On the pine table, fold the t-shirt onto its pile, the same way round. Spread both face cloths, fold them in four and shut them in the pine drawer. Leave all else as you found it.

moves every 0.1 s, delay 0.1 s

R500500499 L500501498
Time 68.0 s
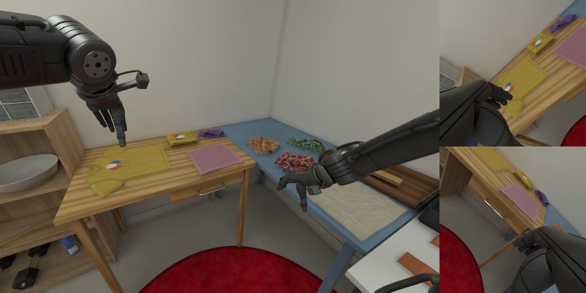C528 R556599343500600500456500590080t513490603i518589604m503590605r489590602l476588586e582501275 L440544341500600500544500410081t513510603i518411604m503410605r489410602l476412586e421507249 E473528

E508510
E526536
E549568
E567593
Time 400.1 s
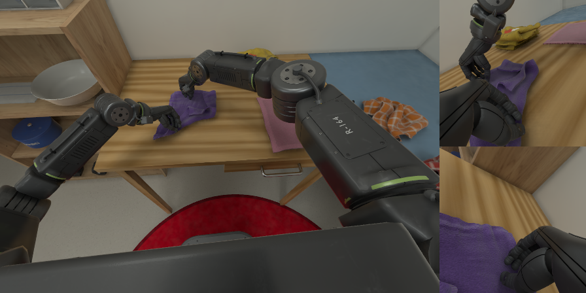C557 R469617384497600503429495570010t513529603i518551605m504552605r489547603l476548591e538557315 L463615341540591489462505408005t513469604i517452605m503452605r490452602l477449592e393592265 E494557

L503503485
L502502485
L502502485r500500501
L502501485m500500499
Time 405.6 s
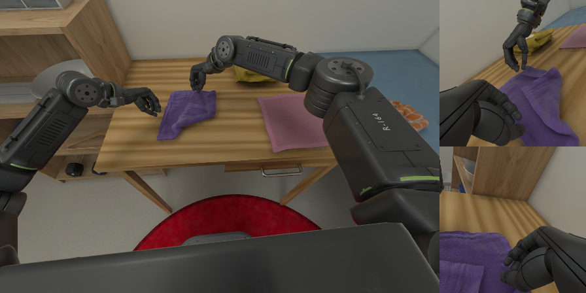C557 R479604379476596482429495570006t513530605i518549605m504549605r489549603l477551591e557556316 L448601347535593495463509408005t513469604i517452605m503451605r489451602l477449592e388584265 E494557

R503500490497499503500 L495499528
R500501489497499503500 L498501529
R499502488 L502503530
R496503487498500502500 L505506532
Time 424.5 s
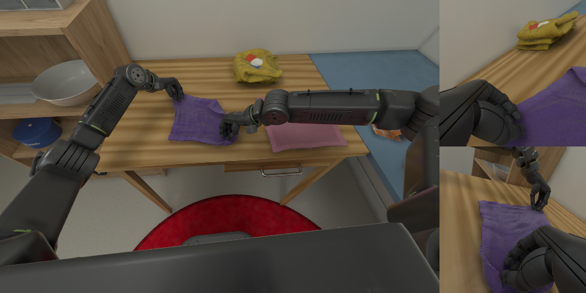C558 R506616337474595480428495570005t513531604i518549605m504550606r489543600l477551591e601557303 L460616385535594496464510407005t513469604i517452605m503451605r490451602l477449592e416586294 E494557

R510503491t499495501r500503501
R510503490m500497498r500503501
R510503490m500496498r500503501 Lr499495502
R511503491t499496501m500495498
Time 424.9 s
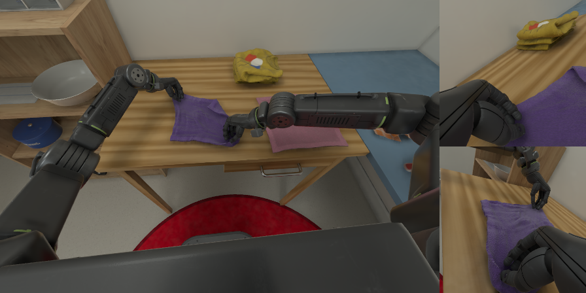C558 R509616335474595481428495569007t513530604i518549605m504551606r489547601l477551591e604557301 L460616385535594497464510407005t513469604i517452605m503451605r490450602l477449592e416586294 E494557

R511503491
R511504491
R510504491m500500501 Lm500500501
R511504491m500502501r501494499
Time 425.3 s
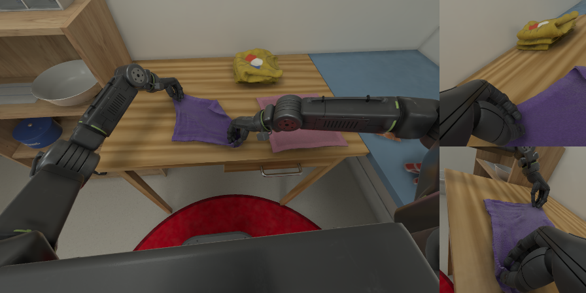C558 R512616332474595481428494569006t512529605i518549605m504547604r489554603l477551591e607556298 L460616385535594497464510407005t513469604i517452605m503451605r490450602l477449592e416586294 E494557

R510504491r501491498
R510504492t500502499r501489497
R508504493r500486497
R507503494t501503499r500485496
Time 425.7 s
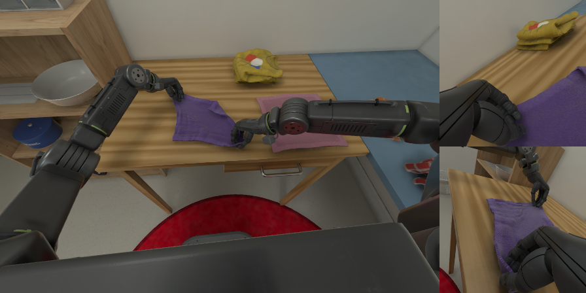C558 R515616330474595481428494569009t512527605i518549605m504549605r490557604l477551591e610556295 L460616385535594497464510407005t513469604i517452605m503452605r490451602l477449592e416586294 E494557

Rr501484495
Rr501484494 Lr498495503
Rr501487495
Lm500498500
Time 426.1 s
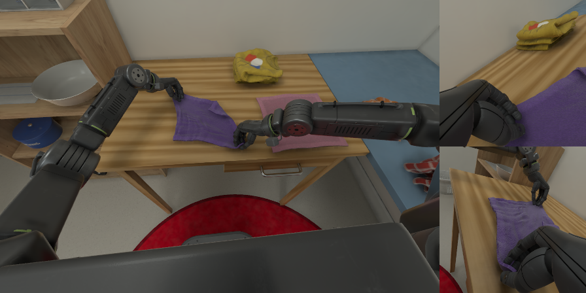C558 R517616328474595481428495569006t513530604i518549605m504549605r490546601l477551591e611556293 L460616385535594497464510407005t513469604i517452605m503452605r490451602l477449592e416586294 E494557

Rr500498499 Lr499495502
Rr499506502
Rt500496500i500503500m500503500r499510503l500504500
R500500499t500491500i500509500m500509500r500513503l500508500
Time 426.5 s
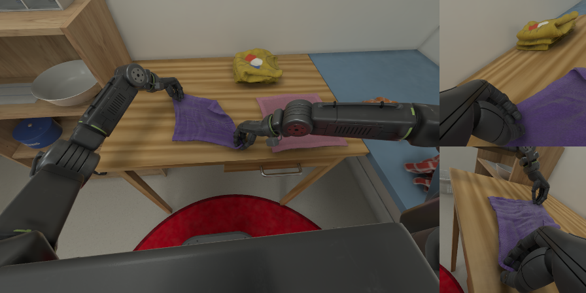C558 R517616328474595480428495570007t513530604i518549605m504550605r490540599l477551591e611556293 L460616385535594497464510407006t513469604i517452605m503451605r489451602l477449592e416586294 E494557

R500497499t500489500i500511500m500514499r500516502l499511500 Lm500500501
R500494499m499512499r500515501l500509500
R500492499t500495500m499508499l500505500
R502490497m500500501r500504500
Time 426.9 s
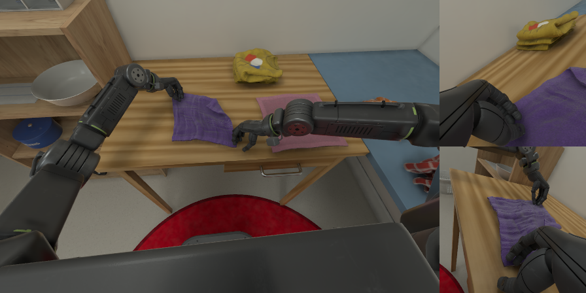C558 R517615328474595480428495570028t513520604i518559605m503562605r490558602l476561592e611556293 L460616385535594497464510407005t513469604i517452605m503451606r489451602l477449592e415586294 E494557

R505489495m500497501
R506488494r500499500 Lr499494502
R504487495
R502486499m500499500
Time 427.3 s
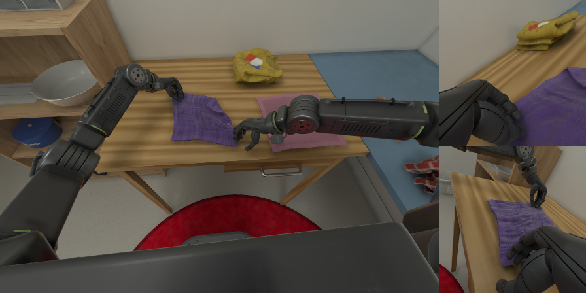C558 R518612327474595480428495570030t513518604i518561605m503562605r490562602l477563592e613554291 L460616385535594497464510407005t513469604i517452605m503451606r489451602l477449592e416586294 E494557

R500486501 Lm500500499
R498486504
R496486506 Lm500501499
R495488508
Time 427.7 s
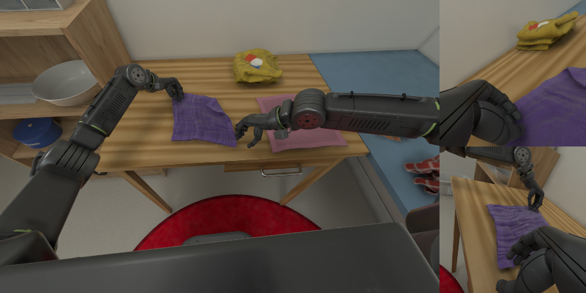C558 R519607327474595480428495570030t513518604i518561605m503561605r490561602l477563592e614552290 L460616385535594497464510407005t513469604i517452605m503451605r490451602l477449592e415586294 E494557

R494489508
R494491507 Lr499494501
R495494506
hold
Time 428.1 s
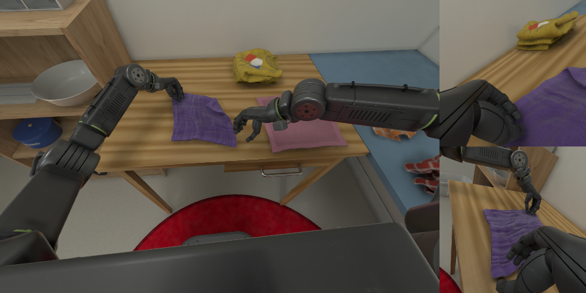C558 R517603330474595480428495570030t513518604i518561605m503561605r490561602l477563592e612551292 L460616385535594497464510407005t513469604i517452605m503451605r490451602l477449592e416586294 E494557

R498499501 Lm500501501r499495502
R499500500
Lr499495503
L499505499
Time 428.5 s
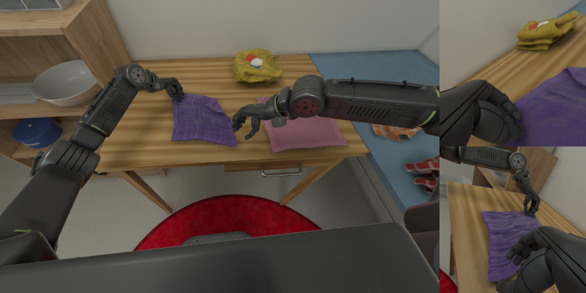C558 R516601330474595480428495570030t513518604i518561605m503561605r490561602l477563592e612551292 L460616385535594497464510407005t513469604i517452605m503452606r489450601l477449592e416586294 E494557

hold
Lm499500500
hold
R498502500 Lm500500499
L499505499
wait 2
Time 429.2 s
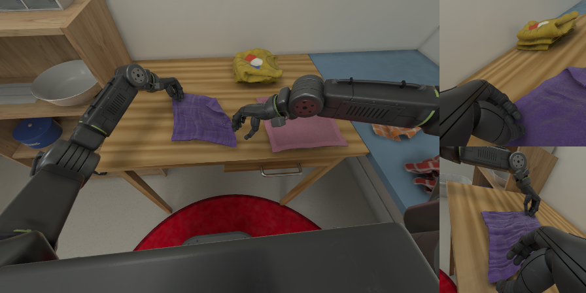C558 R516602331474595480428495570030t513518604i518561605m503561605r490561602l477563592e612551293 L460616385535594497464510407005t513469604i517452605m503452605r490451602l477449592e416586294 E494557

hold
R497500503500501500500t500505500i500494500m500494500r500495500l500494500 Lm500499500r499495502
R494499507501502500500t500510500i500489500m500488500r500489500l500488500
R490499512501504500500t500511500i500489500r500489500 Lm500499501
R486499516501505500500t500503499i499498499m500499499r500493500l501494500
R481498521501506501500t501511497i499494498m501497498r500497500l501498500 Lm500500501
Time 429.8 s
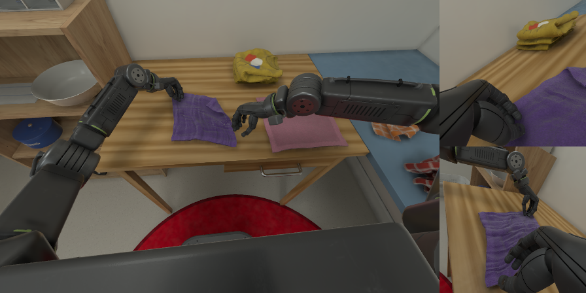C558 R515601333474595481430495571013t513526604i518552606m503552606r490553602l476553592e610551294 L460616385535594497464510407005t513469604i517452605m503451605r490451602l477449592e416586294 E494557

R478498525501507501500t500502500i500498500m500498500l500499500e479496522 Lr499496503
R475498527502508500500t500503500i500497500m500497500r500499500
R474498527502509500500t501508497i500494498m500497499
R474499527502509500500t499498501i500500501m500499500
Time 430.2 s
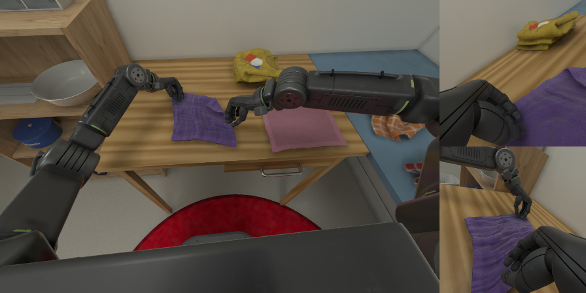C558 R508600340472595484435494576005t513531603i518548605m503549605r490550602l477551592e604550301 L460616385535594497464510407005t513469604i517452605m503451606r490451603l477449592e415586294 E494557

R474500527502508500500t500501500i500499500 Lr499495502
R475500526502508500500t500507498i500496499m500498500 Lr499495501
R474501526502507499500t500498501i500502500m500500501 L499505499
R474502525501507499500i500503501
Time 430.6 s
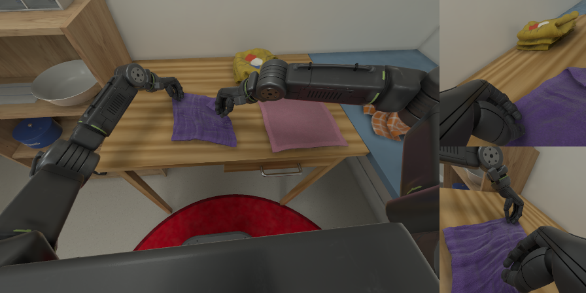C558 R500600349471595488442493581001t513534603i518546605m503548605r490549602l477551592e595551308 L460616385535594497464510407005t513469604i517452605m503451606r490451603l477449592e416586294 E494557

R474505525501507499500
R474508525501507499500m500501500e469501516 Lm500500499
R474511524502506500500
R476513521501505499500
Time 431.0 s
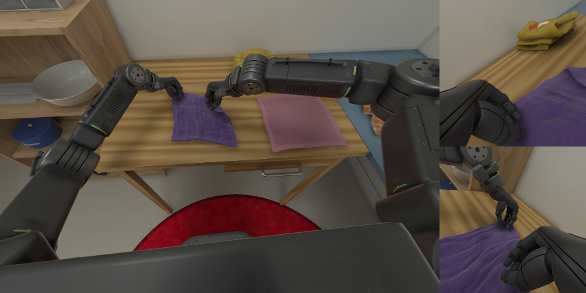C557 R492601354471595491450493586005t513531604i518549605m503548606r490549602l477551592e585552309 L460616381535594496463510408005t513469604i517452605m503451605r490451602l477449592e415586291 E494557

R480513518501505499500
R484511513 Lr498495502
R488509510501503500500 Lm500500501
hold
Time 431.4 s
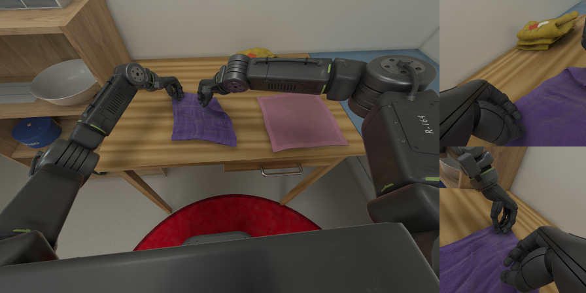C557 R485604361472596493454493589005t513530604i518549605m503549605r490549602l477551592e577553313 L460616381535594496463510408005t513469604i517452605m503451605r490451602l477449592e415586291 E494557

hold
R499502501
hold
Lm501500500r499496502
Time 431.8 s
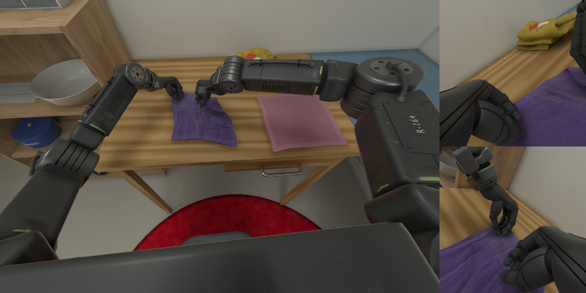C557 R483606362472596494455492589005t513530604i518549605m503549605r490549602l477551592e574554313 L460616381535594496463510408005t513469604i517452605m503451605r489451602l477449592e415586291 E494557

R500501499
L499503498t500503500i500498500m501497500r500493502l500498500
L498499498500500501500m500497500
L496494497500500502500i500498500
L495487497501500504500m499499500r499494501
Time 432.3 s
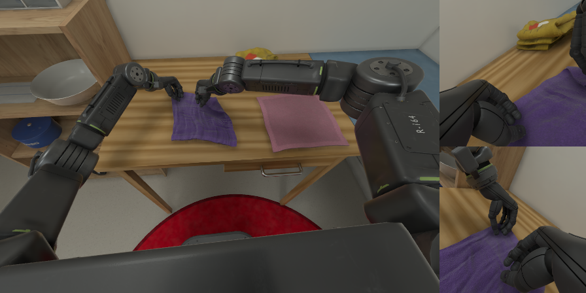C557 R483606362472596494455492589005t513530604i518549605m503549605r490549602l477551592e574554313 L460615381535594496463510408009t513472604i517450605m504449605r489447603l477447592e415586290 E494557

L493483495m499500500r499497500
R500500499501501499500 L491481491r500503499
R498501501501502499500 L489482485500500501500m500501500r501505499
R496501502502503498500 L488483478r501505499
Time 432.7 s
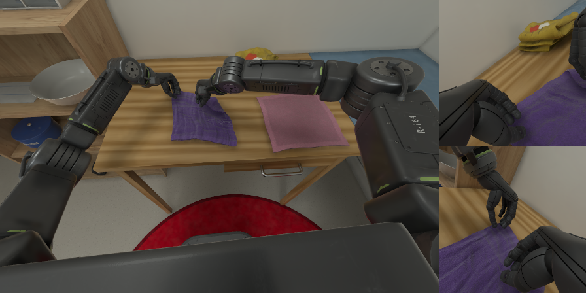C557 R483606362472596495456492589005t513530604i518549605m503549605r490549602l477551592e575554313 L458610379531595497463509408010t513472604i518450605m503449605r489445603l477447592e412584289 E494557

R495502503502505497500 L488485472
R494502504503506496500 L488487467
R494503504503506496500 L490490464
R495503504503505497500 L492492462
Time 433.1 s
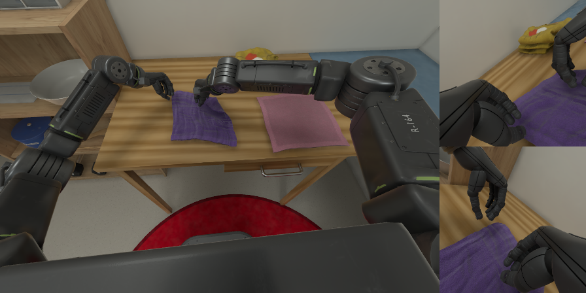C557 R482606364475597498460491591005t513530604i518549605m503549605r490549602l477551592e572554314 L454605370531595497463509407010t513472604i517450605m503450605r490449603l477447592e405584284 E494557

R496503503502504497500 L496495463
R498504502 L500497464
R499504501 L504500466e483499480
R500504499 L509502467
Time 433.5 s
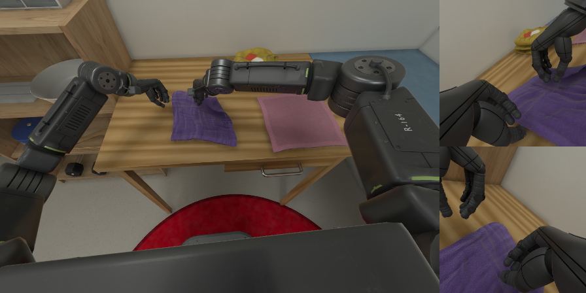C557 R481607365478598501464491593005t513530604i518549605m503549605r490549602l477551592e569554315 L452603360531595497463509407010t513472604i517450605m503450605r490449603l477447592e397586276 E494557

R500504499501500500500 L514505467
R501505498 L518508467
R501506499 L520509469
R501507499 L521511471
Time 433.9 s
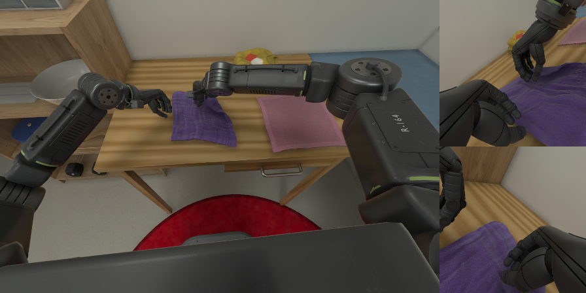C557 R480609365478598502464490593005t513530604i518549605m503549605r490549602l477551592e568555315 L456605348531595497463509407010t513472604i517450605m503450605r490449603l477447592e392587270 E494557

R501507499 L521512474
R501508499 L520513477
R501508499 L518516481
R500509499 L515518485
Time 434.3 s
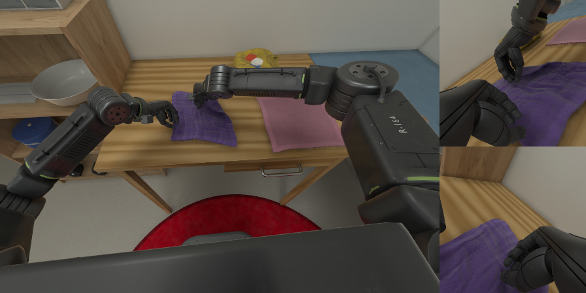C557 R480611365478598502464490593005t513530604i518549605m503549605r490549602l477551592e568557315 L463609340531595497463509408010t513472604i517450605m503450605r490449603l477447592e392590266 E494557

R500509499 L511518489
R500509499 L508516493
R501507499 L505512496
hold
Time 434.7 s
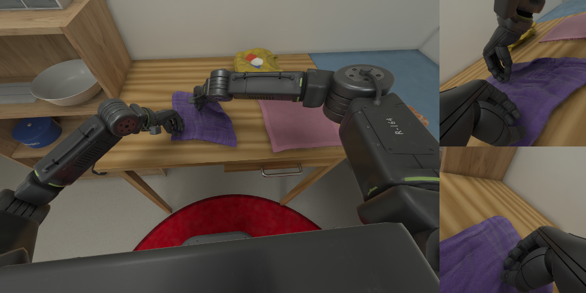C557 R480614365478598502464490593005t513530604i518549605m503549605r490549602l477551592e568558314 L466614337531595497463509408010t513472604i517450605m503450605r490449603l477447592e393593264 E494557

hold
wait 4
R501500499
R501499499
hold
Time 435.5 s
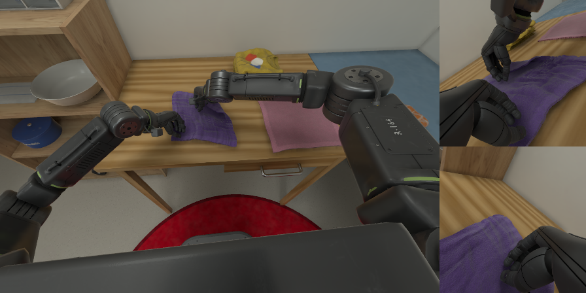C557 R480614365478598502464490593005t513530604i518549605m503549605r490549602l477551592e568559314 L467615337531595497463509408010t513472604i517450605m503450605r490449603l477447592e393594264 E494557

R501500499
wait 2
L501501499
L501502498
L502504498
L502504499
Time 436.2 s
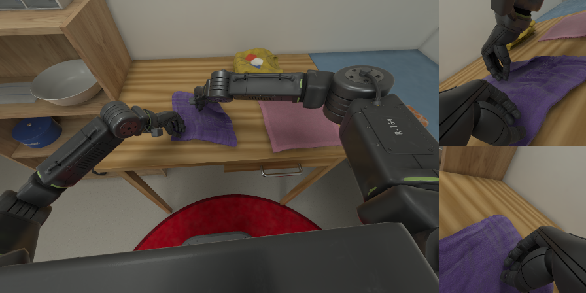C557 R481614365478598502464490593005t513530604i518549605m503549605r490549602l477551592e568559314 L467615337531595497463509408010t513472604i517450605m503450605r490449603l477447592e393594263 E494557

L502505499
L502505499
L502505499
hold
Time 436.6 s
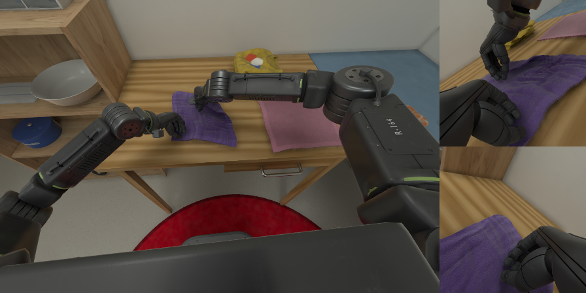C557 R481614365478598502464490593005t513530604i518549605m503549605r490549602l477551592e568559314 L467616336531595497463509408010t513472604i517450605m503450605r490449602l477447592e393594263 E494557

Lt499500500m500499500
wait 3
Lt499499500r500498501
Lm500498501
hold
Lr499498501
R500502500
hold
R501501499
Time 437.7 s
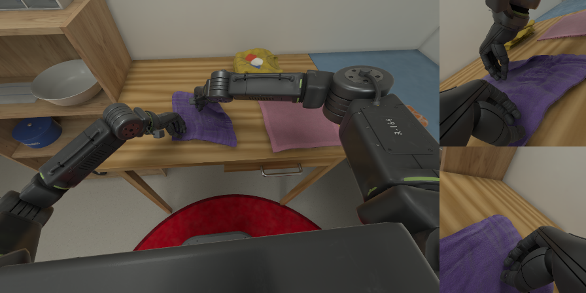C557 R480614365478598502464490593005t513530604i518549605m503549605r490549602l477551592e568559315 L467616337531595497463509408009t512471604i517450605m503450605r489449602l477447592e394594264 E494557

R501501499
Lt500501501r500497501
hold
R501502500 Lr500497502
R502502500
R503502501
R505501502
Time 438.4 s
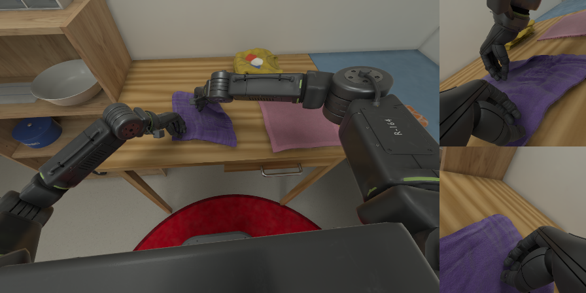C557 R481615365478598502464490593005t513530604i518549605m503549605r490549602l477551592e568559315 L467616337531595497463509408009t512471605i517450605m503449605r490449602l477447592e394594264 E494557

R507501503 Lt500502500
R509502504
R510502505 L501503499
R510503506 Lr499496502
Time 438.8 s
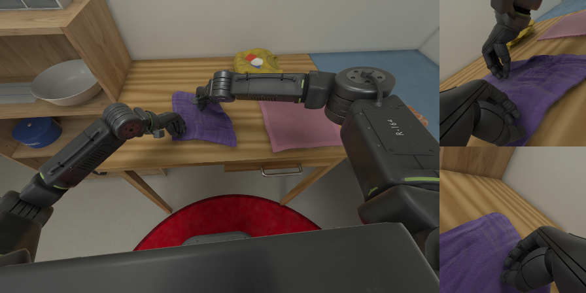C557 R482615366478598502464490593005t513530604i518549605m503549605r490549602l477551592e569559314 L467616337531595497463509408009t512471605i517450605m503449605r490450602l477447592e394594264 E494557

R510502506 L501504499m499498501
R510502505 Lt501501500
R510502505
R510502505
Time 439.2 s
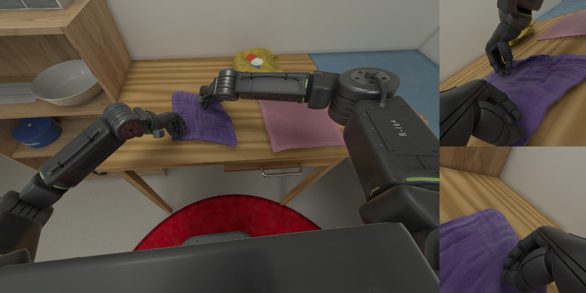C557 R486615368478598502464490593005t513530604i518549605m503549605r490549602l477551592e571559314 L467616337531595497463509408010t513472605i517450605m503449605r489449602l477447592e394594264 E494557

R511503506 L500503499m500499501
R511503506 L500504499
R511503505 Lt500501500
R510502505 Lr500496501
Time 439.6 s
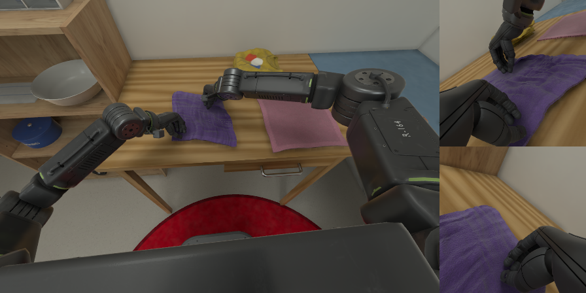C557 R488616370478598502464490593005t513530604i518549605m503549605r490549602l477551592e573559313 L467616337531595497463509408010t513472605i517450605m503449606r489449602l477447592e393594264 E494557

R510502505 Lm501499500r500495501
R510503505 Lt499501500
R510503505
R510503505
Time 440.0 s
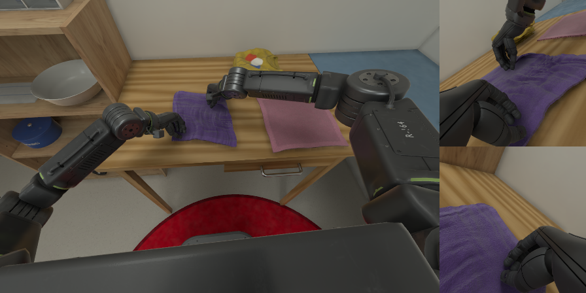C557 R492616372478598502464490593005t513530604i518549605m503549605r490549602l477551592e574560313 L467616337531595497463510408010t513472604i517450605m503449606r490449602l477447592e393594264 E494557

R511503506
R511503506
R511503506t499499500 Lt499501500
R510503505 Lm499500500
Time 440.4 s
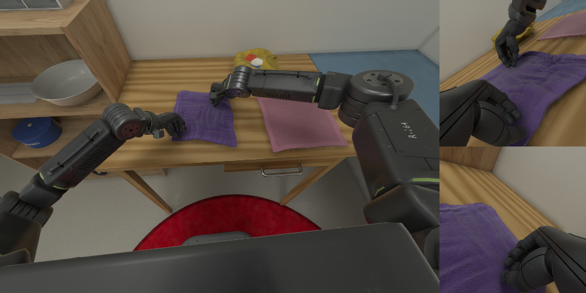C557 R495617374478598502464490593005t513530604i518549605m503549605r490548602l477551592e576560312 L467616337531595497463509408010t513472604i517450605m504449605r490448602l477447592e393594264 E494557

R511504505r500501501 Lr499497502
R511504506
R511504506t499499501r499502501 Lt499500500
R511504506 L501504500
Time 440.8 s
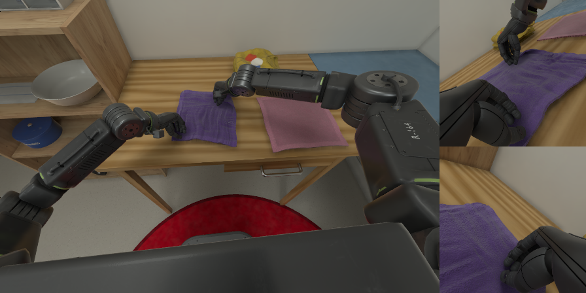C557 R498617376478598502464490593006t513530604i518549605m503548605r490548602l477551592e577560312 L467616337531595497463510408011t513472604i517450605m503449605r490448602l477447592e393594264 E494557

R511504506 Lm500501500
R511504506
R512504506t498499500
R512504506r500503501 Lm501500500
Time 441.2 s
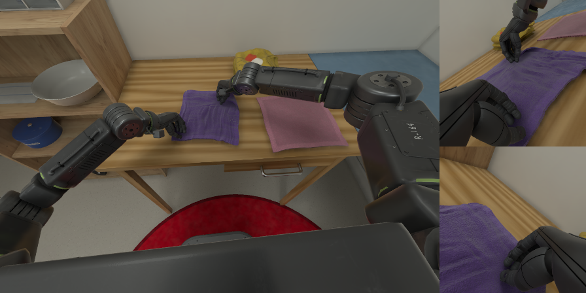C557 R500616381478598502462490592005t513530605i518549605m503548605r489548602l477551592e578558316 L466615339531595498465510407010t512472604i517450605m503449605r489449602l477447592e394593265 E494557

R512504506m500501501
R512504506
R511504506
R511504506t497499500 Lt500500501
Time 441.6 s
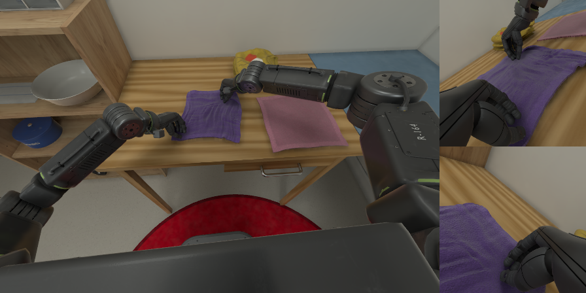C557 R503616383478598502462490592005t513530605i518549605m503548605r490549602l477551592e580558315 L466615339531595498465510407010t512472604i517450605m504449605r489449602l477447592e394593265 E494557

R512504506m500502501
R512505506
R512505506 Lm499500500
R511504505r499502502
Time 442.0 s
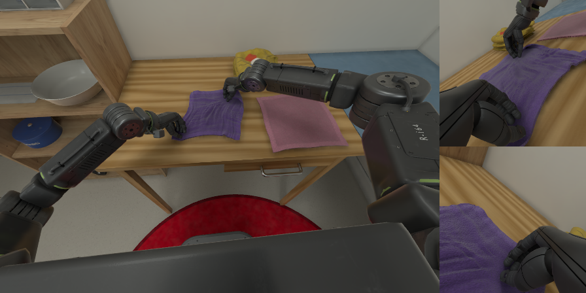C557 R506615384478598502462490592005t513530605i518549605m504548605r490549602l477551592e581558315 L466615339531595498465510407010t512472605i517450605m504449605r489448603l477447592e394593265 E494557

R510504504 Lt500501500r500499501
R508504504t496498500m500503501
R506505503r499502501
Rr499503501 Lt500502500r499501500
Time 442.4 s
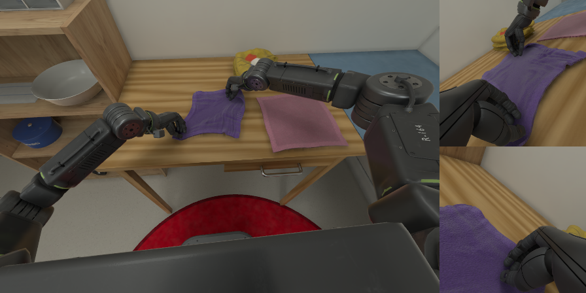C557 R509615386478598502462490592005t513530605i518549605m504548605r490548602l477551592e582558315 L466615339531595498465510407009t513471605i517450605m503449605r490447603l477447592e394593265 E494557

hold
Rr499504501
Lt500502500m501501499r499502499
Rm499503501r499504501
R503504500r499504502 Lt500502500m501502499r500503499
Rt495499499 L499500499500501501500
Rr499504502 L498495499501503502500m500501500r500504500
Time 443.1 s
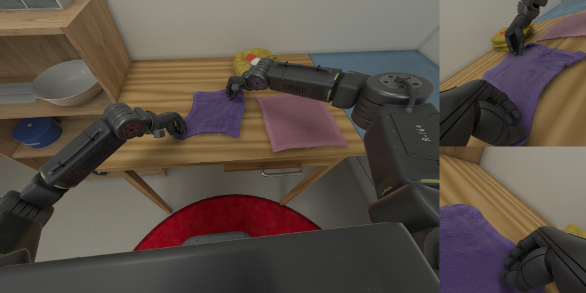C557 R509615386478597502462490592007t513530605i518549605m503549605r489548602l477551592e582558314 L467615339531595498464510407009t513472604i517450605m504449605r489447602l477447592e394593265 E494557

R502503500m500502500r499504501 L497488499502506503500
R502502500t497500500 L497482499502507503500m499499500
Rt500499500i500499500m501500500r500501501l500499500 L498480501502506503500t500499500r500500499
R500501499t503506499i500496499m500497500r500494500l500494500 L500481504r500499500
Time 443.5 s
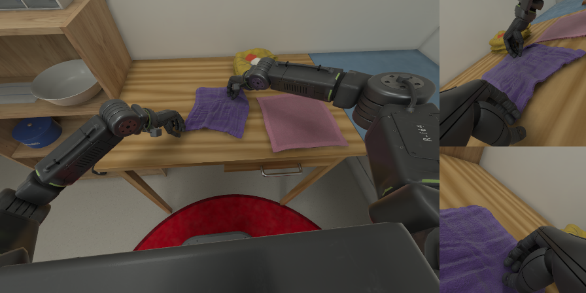C557 R512616383478598502464490593007t510529604i518549605m503551605r489549602l477551592e583559310 L466613337529596497458510410011t513473604i517450605m504450605r489450602l477447592e393592265 E494557

R500501499t504512496i500493497m500495498 L501484511501502501500m500500501
Rt504515495i499492497m500495498 L501486519
Rt502509497r500497500 L501489528r500499500
Rt500493503i500504502m500502502r500506500l500505500 L502491534
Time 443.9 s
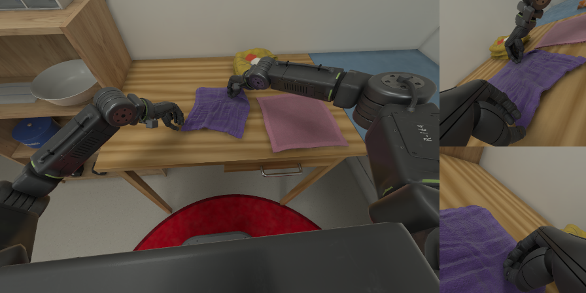C557 R512616383478598502464490593000t512536602i518544604m503547604r489545602l476546592e583559310 L466608339527596498455511412010t513472604i517450605m503449605r489449602l477447592e393590268 E494557

R500501498m500503502r501507500 L503492538
Rr501508500l500505500 L504494540
R500500499i500502500r501506500 L505496539
Rr500504500 L505498536
